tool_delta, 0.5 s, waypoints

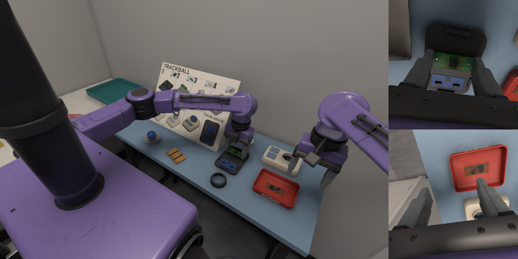R 301 417 322, 0 100 0, -81 0 59, 72. L 154 512 522, 0 100 0, 79 0 -61, 61. Base. Camera 1348, -1 61 79, 100 2 0

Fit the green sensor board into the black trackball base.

R500500500 L499500511500500500496 B500500500
